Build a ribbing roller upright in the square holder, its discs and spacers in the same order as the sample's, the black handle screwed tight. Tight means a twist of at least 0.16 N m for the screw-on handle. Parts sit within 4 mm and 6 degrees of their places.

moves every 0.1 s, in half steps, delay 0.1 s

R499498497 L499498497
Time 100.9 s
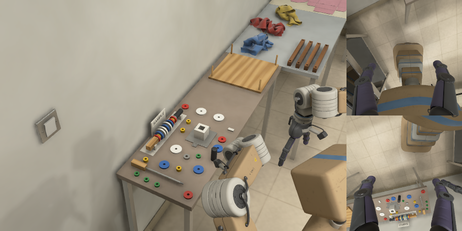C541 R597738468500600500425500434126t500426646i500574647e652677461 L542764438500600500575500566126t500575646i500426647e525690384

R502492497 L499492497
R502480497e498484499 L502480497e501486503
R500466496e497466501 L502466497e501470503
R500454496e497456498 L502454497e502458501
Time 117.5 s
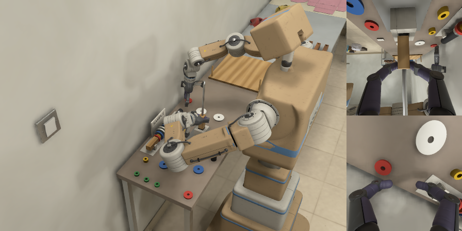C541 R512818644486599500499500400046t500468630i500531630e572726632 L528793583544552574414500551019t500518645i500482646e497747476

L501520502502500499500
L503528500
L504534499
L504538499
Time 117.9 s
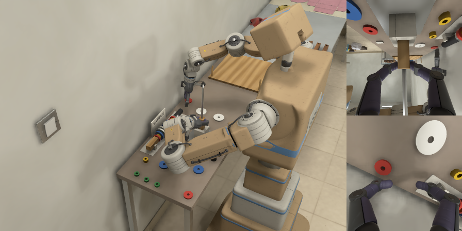C541 R512818644486599500499500400046t500468630i500531630e572726632 L528798583545550574414500551019t500518645i500482646e498750476

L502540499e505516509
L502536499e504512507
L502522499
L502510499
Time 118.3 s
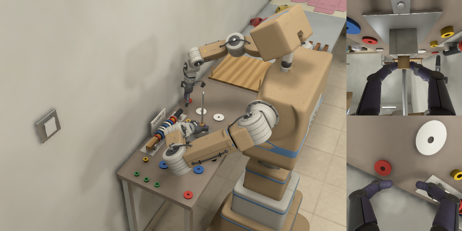C541 R512818644486599501499500400046t500468630i500531630e572726633 L528806583545550574414500551019t500518645i500482646e499753477

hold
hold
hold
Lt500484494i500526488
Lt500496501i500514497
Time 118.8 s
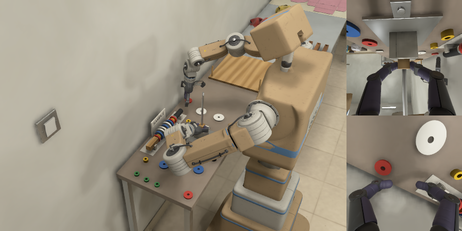C541 R512818644486599500499500400046t500468630i500531630e572726633 L528807583544550574414500551019t500518645i500482646e500754477

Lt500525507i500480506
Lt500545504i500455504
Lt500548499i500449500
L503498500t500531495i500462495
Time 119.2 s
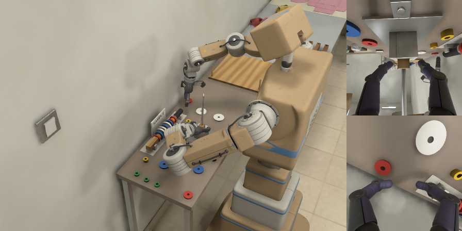C541 R512818644486599500499500400046t500468630i500531630e572726633 L528807583544550574414500551079t500551652i500455653e500754477

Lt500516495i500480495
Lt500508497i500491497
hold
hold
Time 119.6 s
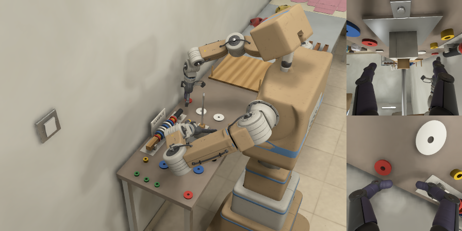C541 R512818644486599500499500400046t500468630i500531630e572726633 L528807583544550574414500551126t500575646i500427647e500754477

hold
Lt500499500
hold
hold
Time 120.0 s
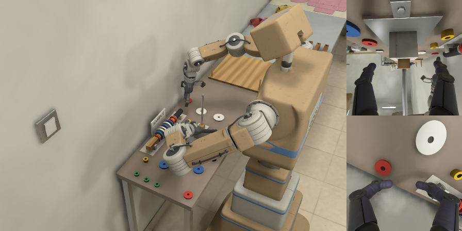C541 R512818644486599500499500400046t500468630i500531630e572726633 L528807583544550574414500551126t500575646i500426647e500754477

hold
hold
R516496526500520500500 L493476482t500491500i500509500
R525494552500540500500 L478454464t500488500i500512500
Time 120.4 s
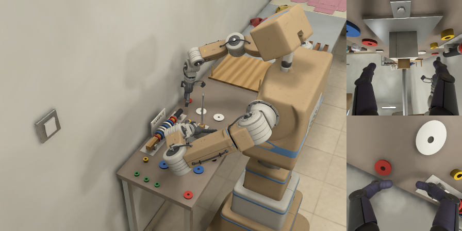C541 R512818645486599501498500400046t500468630i500531630e572726633 L528807583544550574414501551126t500574646i500427647e500754477

R525494555498542501500 L455448449494494502500t500489500i500511500
R522494542500532500500 L433456442488488507500t500492499i500510499
R516496528500522500500 L413474443482482510500t500494500i500511500
R513496518500516500500 L400492446476478509500t500494500i500511500
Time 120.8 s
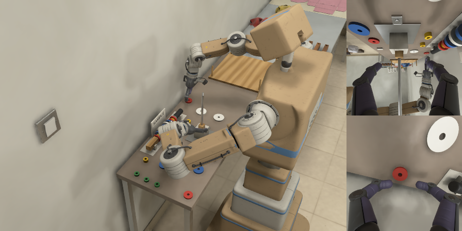C541 R516818656487599504471500404046t500468630i500531630e574727637 L516798572537556574411500545101t500560646i500442647e497746467

R511496509 L395502450472476510500t500494500i500512500
R508496504501504502500 L393502451471476512500t500493500i500511497
R506496500 L392502452472474510500t500493500i500511492
L393504451471474509500t500492500i500513485
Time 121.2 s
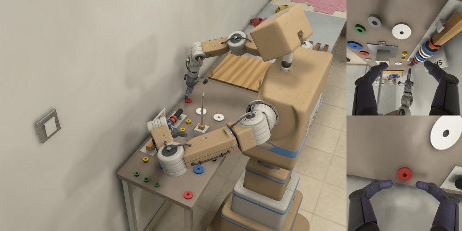C541 R517818658487599505465500406046t500468630i500531630e575727638 L493799561520572566404500529079t500552646i500456645e495738462

L393508451470474507500t500492498i500512487
L396516454468474506500t500492494i500511491
R507498499 L415542462470476505500t500492491i500509497
L433562470473478505500t500490488i500504499
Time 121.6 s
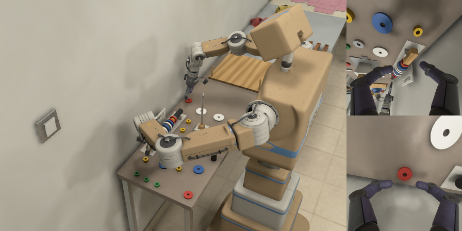C541 R517817658487599505465500406046t500468630i500531630e575727638 L469802550506585552401501510053t500541642i500471631e493732466

L460562481481484503500t500489489i500504500
L486546493t500491493
L500530500497498503500t500493497
L503518500t500495499
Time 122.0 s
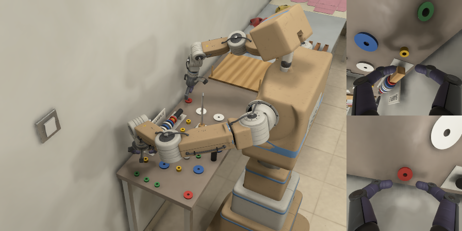C541 R517818658487599505465500406046t500468630i500531630e575727638 L461815547501590543400501501036t500529630i500476631e492734474

L504510499t500505503i500503499
L504504499498500501500t500498500i500500501
L503500500i500499500
Li500499500
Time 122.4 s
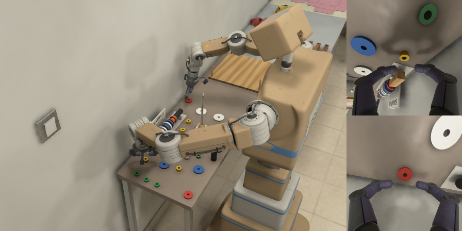C541 R517818658487599505465500406046t500468630i500531630e575727638 L462817547500591542400500501034t500528631i500477631e493736475

hold
Lt500499500
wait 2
R505516496
R503536495
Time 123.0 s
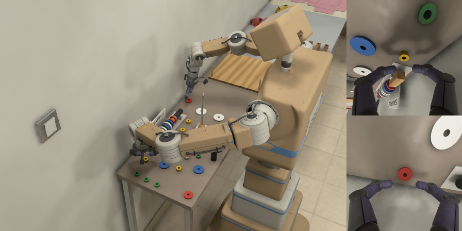C541 R517818658487599505465500406046t500468630i500531630e575727638 L461817547500591542400500501031t500524630i500477630e493736475

R505540496
R506534498
R506520498
hold
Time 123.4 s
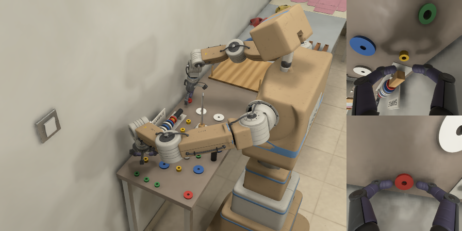C541 R517827657487599505465500406046t500468630i500531630e573735633 L461817547500591542400500501031t500524630i500477630e493736475

hold
hold
R509500498t500510500i500490500
R509502498t500501501i500497500
Rt500503499i500493499
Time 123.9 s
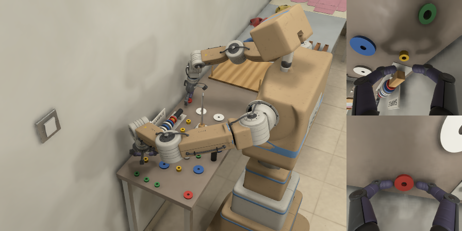C541 R516827657487599505465500406043t500470630i500530630e573736632 L461817547500591542400500501031t500524630i500477630e493736475

Rt500501499i500495499
hold
Rt500503500i500496500
Ri500496500
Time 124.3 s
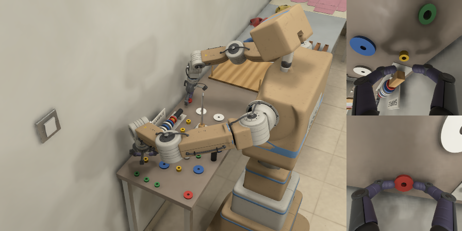C541 R516827657487599505465500406034t500473629i500524629e573736632 L461817547500591542400500501031t500524630i500477630e493736475

Rt500503500
R509492498
R509482498
R508456494500500500500t500504499i500495498
R511430485500498500500t500503500i500496499
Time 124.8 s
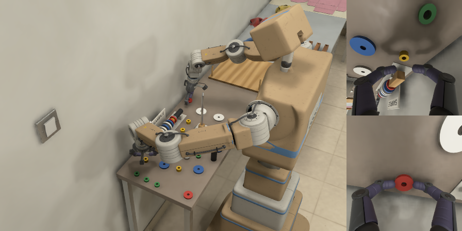C541 R516826657487599505465500406034t500474630i500524630e574734633 L461817547500591542400500501031t500524630i500477630e493736475

R515410462499492498500t500502500
R517398439499484498500
R519394424499480498500t500503499i500495499e517422523
R521398417499478498500t500504498 Le498494510
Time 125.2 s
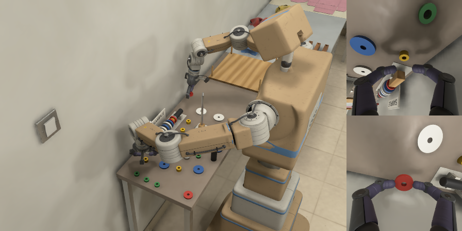C541 R518809650486599505471500404034t500474630i500524630e579720643 L461817547500591542400500501031t500524630i500477630e493736475

R520396412499478498500i500494498e505426493
R517396412499478498500e500420479
R519398414497478497500e499416467
R519398414497478497500e502414459
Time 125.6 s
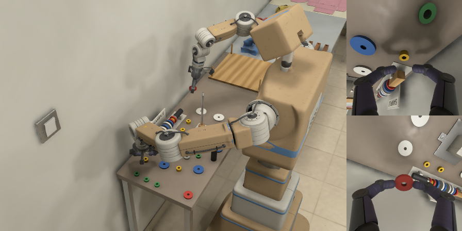C541 R521787632485599503487501401033t500474630i500524630e582703644 L461817547500591542400500501031t500524630i500477630e493735475

R519398414497478497500e503420453
R519398414499478498500e506420445
R519396411499476498500e508422438
R520404409500478497500
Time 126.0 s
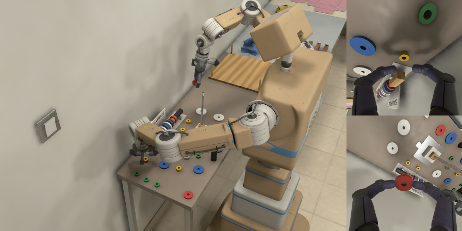C541 R524766614485599500503501400033t500474630i500524630e584685636 L461817547500591542400500501031t500524630i500477630e493735475

R521436404497484497500
R520470400497488497500
R515496419
R512510446t500503499
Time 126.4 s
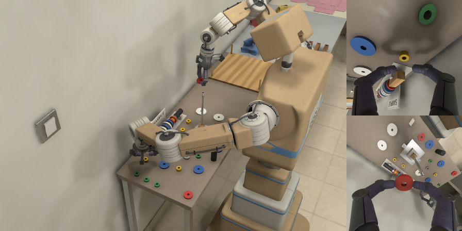C541 R527752594486599498516501401033t500474630i500524630e584675624 L461817547500591542400500501031t500524630i500477630e493735476

R510512465t500502500i500496499
R509506479
R507502489
R505500493
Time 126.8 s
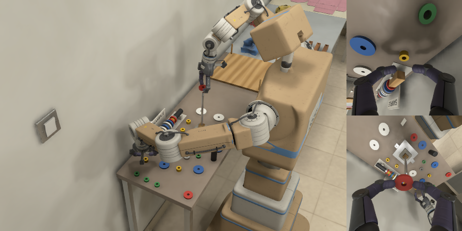C541 R529754585486599498516500401034t500474630i500524630e581676620 L461817547500591542400500501031t500524630i500477630e493735476

hold
hold
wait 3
R501500502
hold
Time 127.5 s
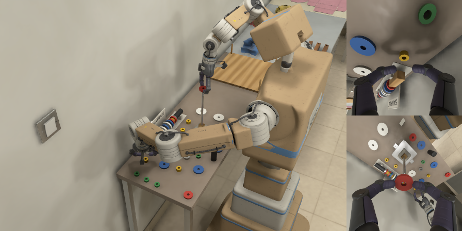C541 R529754584487599498516500401034t500474631i500524630e581677620 L461817547500591542400500501031t500524630i500477630e493735476

hold
hold
R504510502 L504514502
R504524502t500503498 L503532503
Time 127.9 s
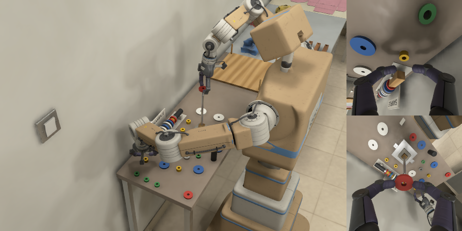C541 R529755584486599498516500401034t500474631i500524630e581677619 L461818547500591543400500501031t500524630i500477630e493735476

R504534502i500495498 L503538503
R504536502500500503500 L504532502
R504540502499500511500t500503499 L504516502
R506544500497500521500 L504504499
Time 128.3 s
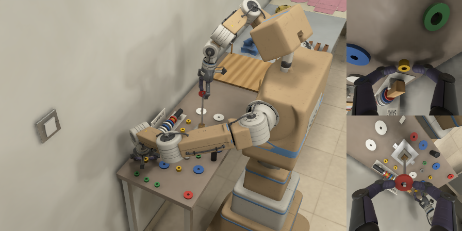C541 R529763584485599498516500401033t500474630i500524630e579681621 L461826547501591542400500501031t500524630i500477630e493739478

R506552500494500534500e503532547
R506560500494500539500t500504499i500494498e502538546
R507566499495500528500i500493498
R504574499496500514500t500505498i500492497
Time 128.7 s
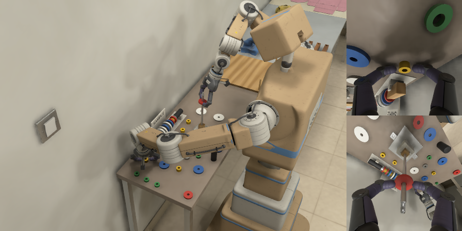C541 R529775584463593495516501401033t500474630i500524630e579687630 L462826547500591542400500501031t500524630i500477630e494739478

R503578500t500506498i500491497
R503578500i500491496
R504576502
R504574502e485554497
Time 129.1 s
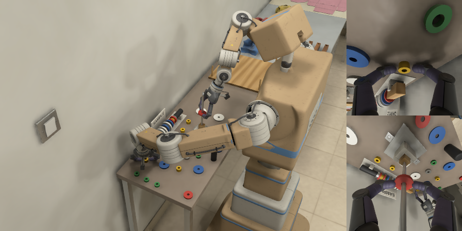C541 R528792584460592494516500401032t500474630i500523630e574699632 L461826547500591542400500501031t500524630i500477630e494739478

R504566502
R503554500
R503530500
R504508502 L503496500
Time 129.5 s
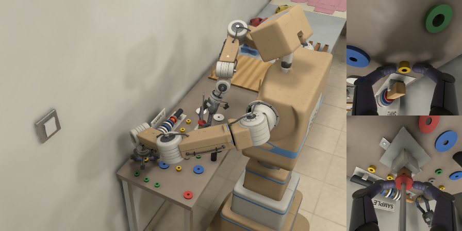C541 R528805584460592494516500401032t500474630i500523630e572710631 L461826547500591542400500501031t500524630i500477630e494739478

hold
hold
R503496500t500505498i500493498 L503496497t500495500i500505500
Rt500502499i500498499
R503494500t500499500i500501500 L503496497i500505500
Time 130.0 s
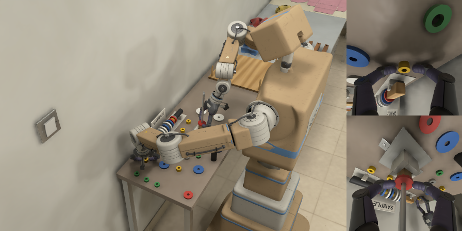C541 R529806584460591494516500401032t500474630i500523630e572711631 L461826547500591542400500501029t500523630i500477630e494739478

R510494502t500497500i500503500 Lt500497500i500505500
R535492504t500495500i500504500 Li500505500
R563490512500498500500t500492503i500509503 Lt500502500i500501500
R578482531500494500500 Lt500500498i500503498
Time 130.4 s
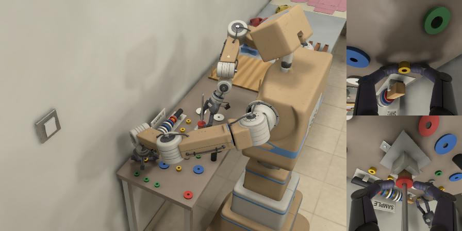C541 R532805585460591493516500401038t500471630i500526630e572710633 L461826547500591542400500501019t500519630i500483631e494739478

R584474553500486500500t500496502 Lt500497497i500507496
R576464580500476503500t500499500e593474607 L504492502t500494497i500509495
R564456598500470503500 L504482502
R551458588498472501500 L507456502t500493498i500509497
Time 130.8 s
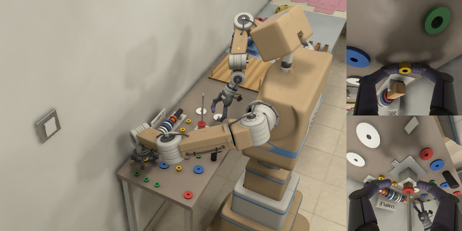C541 R547800595460591490526500403052t500465633i500533633e584706648 L461826547500591542400500501018t500519629i500485629e494739478

R540470566500478500500 L515432506500498500500
R520482533500488500500 L535412517500496500500
R507492512 L557400530500494500500i500510495
L572400539499494498500
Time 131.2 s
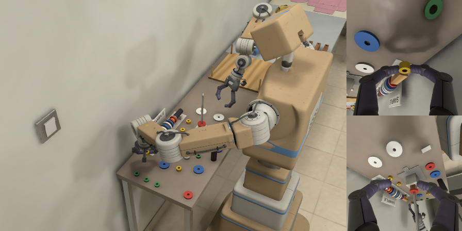C541 R556794609461590483541500409052t500465633i500534633e607704663 L465813549499590543400500499017t500518629i500484630e492733474

L580400545499494498500
L583398545499494498500
L584396547502494499500e495444538
Re500500500 L582398548502494499500e499420548
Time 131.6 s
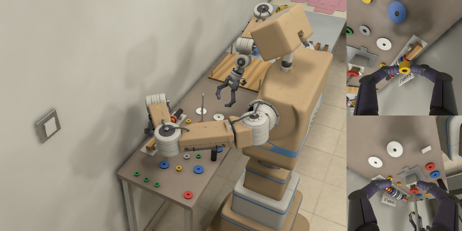C541 R556794610461591483541500409052t500465633i500534633e607704664 L481792558497591542400499494017t500518630i500485630e491725475

L583400545499494498500e508404559
L583398545499494498500e518392558
L584396547499494498500e529390559
L583400545499494498500e540396560
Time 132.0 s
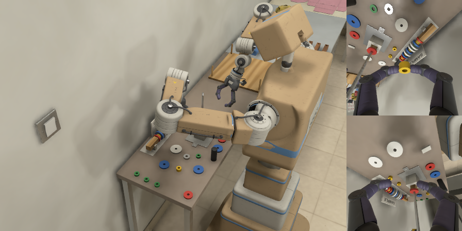C541 R556794610461591483541500409052t500465633i500534633e607704664 L497771568494590543401499489017t500518630i500485630e493706485

L583408545499494498500e547408559
L591436549500494497500e548434567
L594468552e551452570
L573494540e539472556
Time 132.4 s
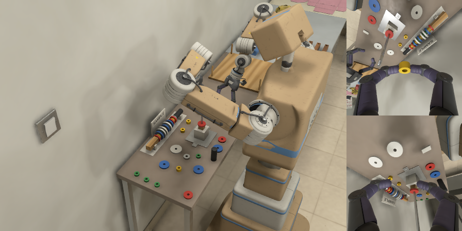C541 R556794610461591483541500409052t500465633i500534633e607704663 L516753578493591542401500484017t500518630i500485630e502686499

L549508524500500500500
L529510512
L519508507
L513504502
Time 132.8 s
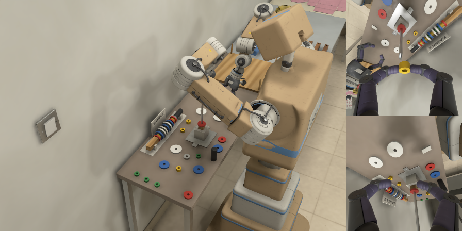C541 R556794610461591483541500409052t500465633i500534633e607704663 L527753585493591541401500483017t500518630i500485630e509682508

L508500501
hold
hold
hold
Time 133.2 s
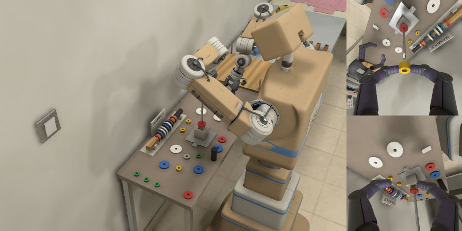C541 R556794610461591483541500409052t500465633i500534633e607704664 L529754586493591541401500483017t500518630i500485630e509683510

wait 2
R499498496 L499498493
R498498494
hold
R500496497
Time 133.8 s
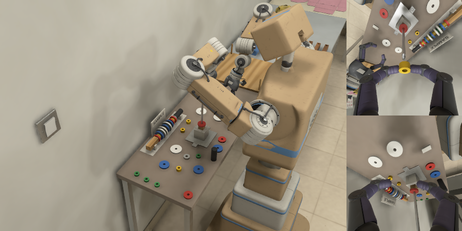C541 R555794609461591483541500409052t500465633i500534633e606704663 L529754585493591542401500483017t500518630i500485630e509683509

hold
L500500497
L502512496
L503526497
L503538497
L503542497
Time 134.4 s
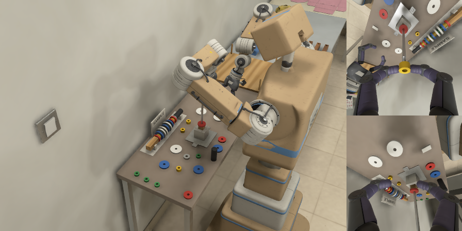C541 R555794610461591483541500409052t500465633i500534633e606704663 L529757585493591541401500483017t500518630i500485630e508685510

L502560496
L502580496
L500596497
L500598497e487566519
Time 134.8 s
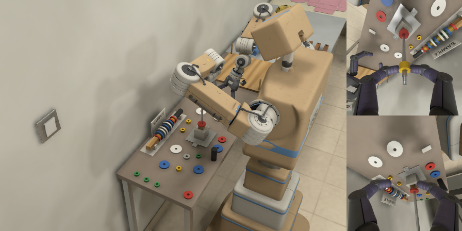C541 R555794610461591483541500409052t500465633i500534633e606704663 L529771585493591541401500483017t500518630i500485630e506693513

L502600496e489566515
L502600496e493572516
L502590496e495568512
L502576496
